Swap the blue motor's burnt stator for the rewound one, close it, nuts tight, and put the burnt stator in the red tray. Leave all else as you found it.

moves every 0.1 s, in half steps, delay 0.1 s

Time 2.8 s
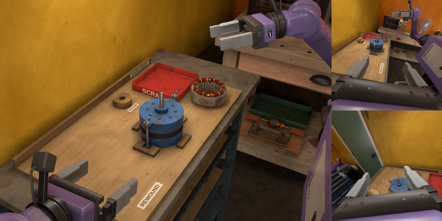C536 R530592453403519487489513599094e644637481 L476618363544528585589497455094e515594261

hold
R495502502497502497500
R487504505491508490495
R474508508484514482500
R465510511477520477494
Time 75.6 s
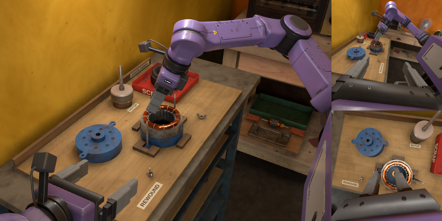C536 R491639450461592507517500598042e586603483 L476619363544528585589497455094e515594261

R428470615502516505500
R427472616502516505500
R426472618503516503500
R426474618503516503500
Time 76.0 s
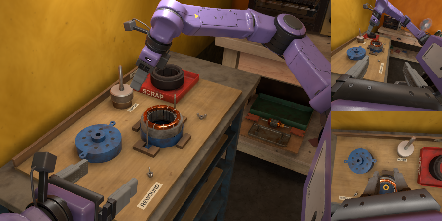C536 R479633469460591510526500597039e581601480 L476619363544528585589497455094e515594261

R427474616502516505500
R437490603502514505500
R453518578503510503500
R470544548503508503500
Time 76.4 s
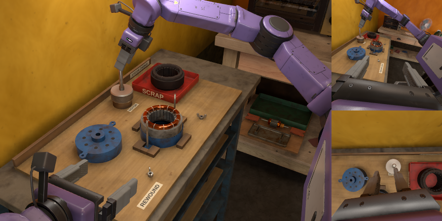C536 R467629488460590514534501594039e570600474 L476619363544528585589497455094e515594261

R484558526
R493556510
R498546504
R500534500
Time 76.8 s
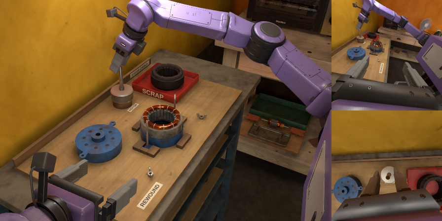C536 R463637494459590516538500593039e567604473 L476619363544528585589497455094e515594261

hold
hold
hold
hold
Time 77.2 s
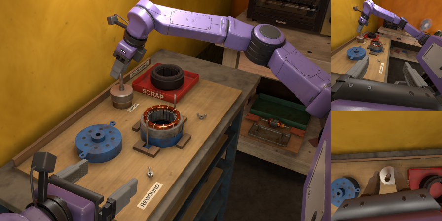C536 R463641494459590517538500593039e568606474 L476619363544528585589497455094e515594261

R501500498500500500461
hold
hold
hold
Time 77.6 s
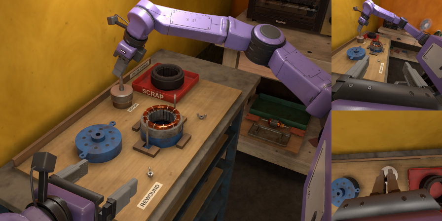C536 R463641494459590517538500593011e568606475 L476619363544528585589497455094e515594261

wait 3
R500482500
R500464500
R501442498
R506426492
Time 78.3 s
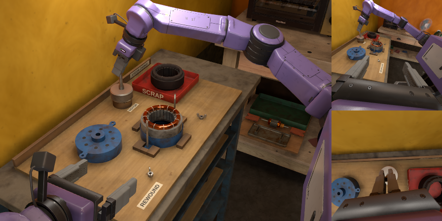C536 R463640495460590516538500593011e567606474 L475619363544528585589497455094e515594261

R521416477
R536422457502498501500
R557436435
R572452416499496502500
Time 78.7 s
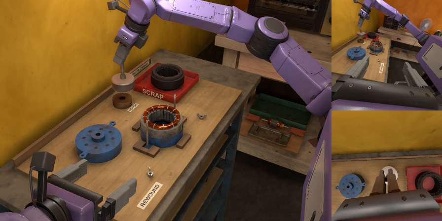C536 R466628491460590517537499593011e568600472 L476619363544528585589497455094e515594261

R583462405e575490538
R587466401499496502500
R588468399
R586470398500496500500
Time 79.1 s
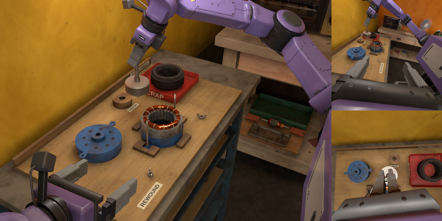C536 R479623476459590516536500593011e580598478 L476619363544528585589497455094e515594261

R584472399
R580480408
R561504431499498502500
R540528454
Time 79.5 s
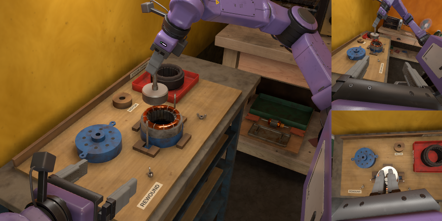C536 R492620460459590515534500594011e588596480 L476619363544528585589497455094e515594261

R520542478
R508538491
R506522496
R503506497
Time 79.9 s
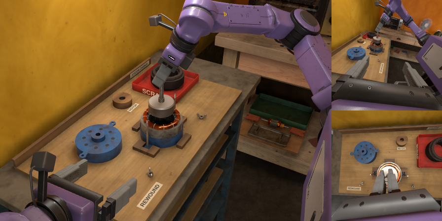C536 R495627456458590515534500594011e592599483 L476619363544528585589497455094e515594261

hold
hold
hold
hold
hold
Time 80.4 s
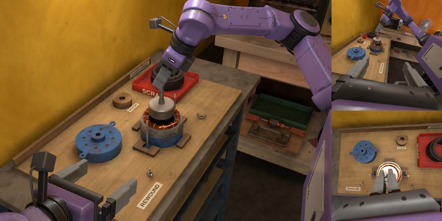C536 R495628456458590515534500594011e592599483 L476619363544528585589497455094e515594261

R504492495
R507492494
hold
hold
hold
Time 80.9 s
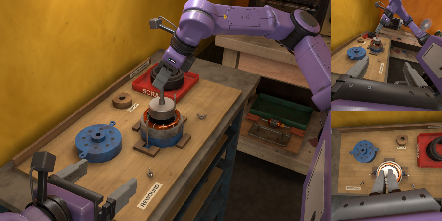C536 R496628455458590515534500594011e592599483 L476619363544528585589497455094e515594261

hold
R502508501
R502522501
R502534501
R503536499
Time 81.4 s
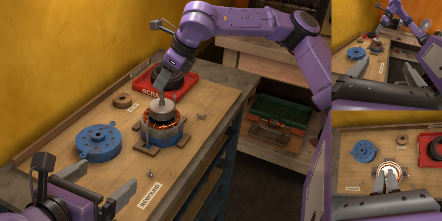C536 R496630456458590515534500594011e592600483 L476619363544528585589497455094e515594261

R503534499
R503534497
R503528499
R503522497
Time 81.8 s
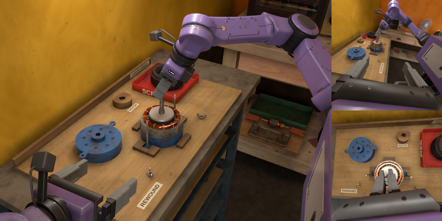C536 R496637456458590515534500594011e593603485 L476619363544528585589497455094e515594261

R503512497
hold
hold
hold
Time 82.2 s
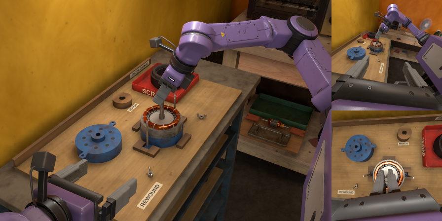C536 R496641456458590515534500594011e593604485 L476619363544528585589497455094e515594261

hold
R503500499500500500527
hold
hold
hold
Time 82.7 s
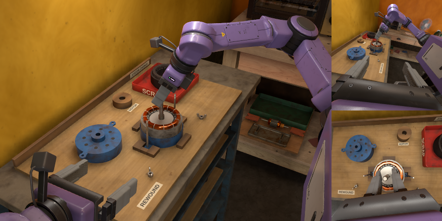C536 R496640456458590515534500594039e593604485 L476619363544528585589497455094e515594261

hold
hold
R500500500
hold
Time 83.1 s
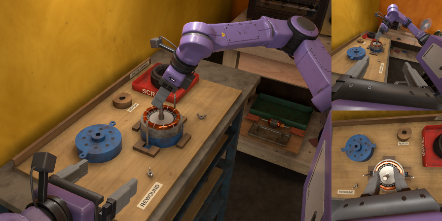C536 R496641456458590515534500594038e593604485 L476619363544528585589497455094e515594261

hold
hold
hold
R499500502
hold
R499502502
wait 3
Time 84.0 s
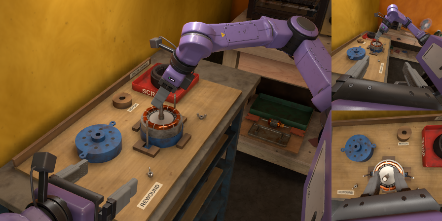C536 R496641456458590515534500594038e593604485 L476619363544528585589497455094e515594261

R496480498
R489462495500498500500
R471454487500496500500
R451464478501492498507
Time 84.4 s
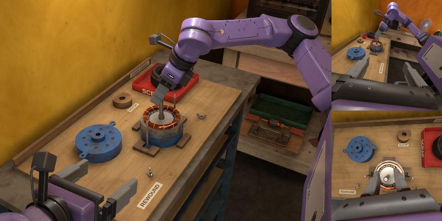C536 R495637456458590514533500594038e592603485 L476619363544528585589497455094e515594261

R424490469501488498500
R403514462500486500505
R390532456500484500500
R385540454500482500508
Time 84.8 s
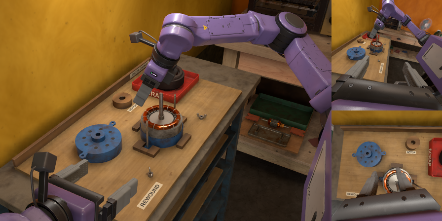C536 R482636450458590512527500596050e582600480 L476619363544528585589497455094e515594261

R383542453500482500500
R387544454499482502500
R400542458499486502500
R420542467499488502500
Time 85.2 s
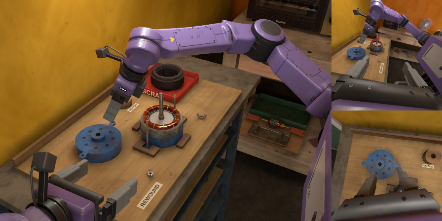C536 R463643443458591508517500599058e565602471 L476619363544528585589497455094e515594261

R449538477
R472534490
R488524497
hold
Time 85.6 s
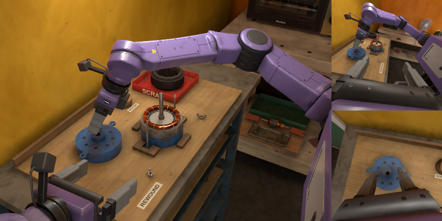C536 R454649439458590506513500599058e556605464 L476619363544528585589497455094e515594261

hold
hold
hold
R500514500500498500500
R500530500
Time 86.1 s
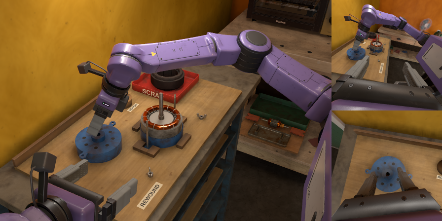C536 R454650439457590506513500599058e556606464 L476619363544528585589497455094e515594261

R501540498
R500538500
R500532500
R500526500
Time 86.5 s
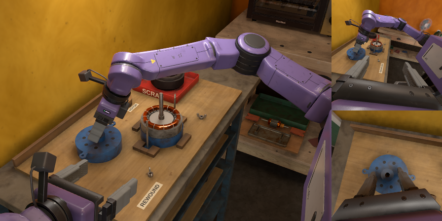C536 R454656439457590505512500599058e556609465 L476619363544528585589497455094e515594261

hold
hold
R500502500
R500500500500500500460
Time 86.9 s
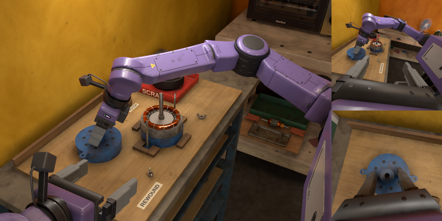C536 R454659439457590505512500599058e556610465 L476619363544528585589497455094e515594261

R500500500500500500460
R500500500500500500460
R500500500500500500490
R500500500500500500490
R500500500500500500490
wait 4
R500474500
R500446500
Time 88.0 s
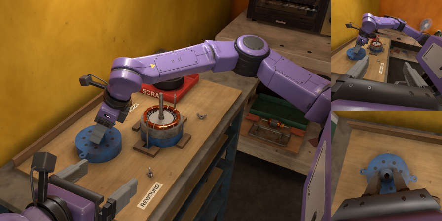C536 R454659439457590505512500599036e556610465 L476618363544528585589497455094e515594261

R502408501
R507382499
R516374503501502503500
R527380508
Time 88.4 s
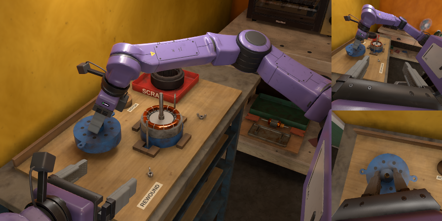C536 R454648439458591505512500599036e556605464 L476619363544528585589497455094e515594261

R542396514500504500500
R555410520500504500500e540466522
R572426525500506500500
R587438532500508500500
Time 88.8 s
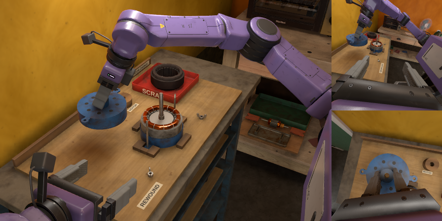C536 R460630441458590506514500599036e561597464 L476619363544528585589497455094e515594261

R604450537500508500500
R615460542500510500500
R622468545500510500500
R622474545500510500500
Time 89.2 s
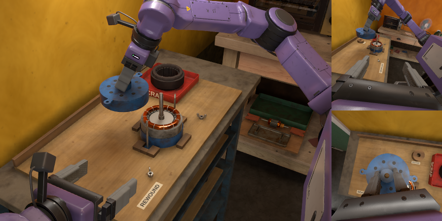C536 R475621447458590508518500598036e574594473 L476619363544528585589497455094e515594261

R608492539500508500500
R586512529500508500500
R554534517
R527546508
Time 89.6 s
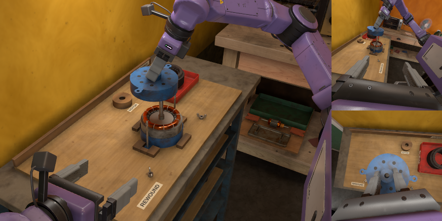C536 R494619454458590510523500597036e589595481 L476618363544528585589497455094e515594261

R510546502
R503540499
R503532499
R503526499
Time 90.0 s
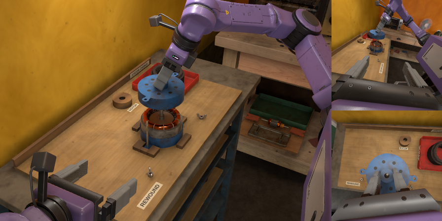C536 R497627455458590511525500597036e593599483 L476619363544528585589497455094e515594261

R503516499
hold
hold
hold
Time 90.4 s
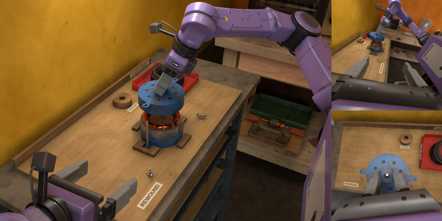C536 R497630455458590511524500597036e593601484 L476619363544528585589497455094e515594261

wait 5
R504516500
R504536500
R504552500
R504552502
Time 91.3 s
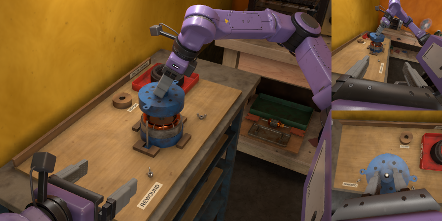C536 R497633455458590511524500597036e594602485 L476619363544528585589497455094e515594261

R504542500
R504532500
R503524499
R503520499
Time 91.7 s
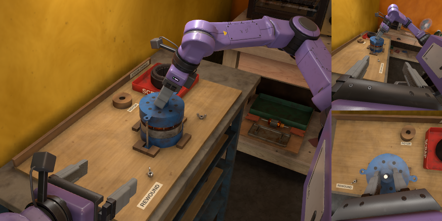C536 R497641455458590511524500597036e595605486 L476619363544528585589497455094e515594261

R503520499
R503518499
R503512499
hold
